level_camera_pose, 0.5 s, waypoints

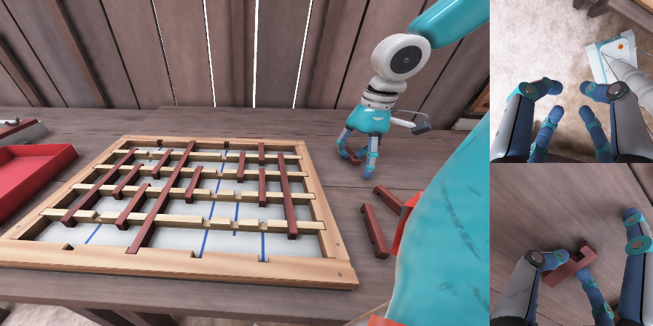R 273 261 373, 0 100 1, -100 0 5, 15, tips 0 -13 123, 76 0 122, 0 16 123, -75 0 122. L -435 51 -65, 1 100 -1, 39 0 92, 31, tips 0 22 123, 22 0 123, 0 -22 123, -22 0 123. Base. Head -43 38. Camera 277, 0 61 79, 100 0 0
R568565343500600501400500505015t500500500i500500500m500500500r500500500 L391513234501600499539500592031t500500500i500500500m500500500r500500500 B500500500 E500500

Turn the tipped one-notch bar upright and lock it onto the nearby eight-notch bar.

R568565343500600500400500505014t500499500m500501500 Lt500501499
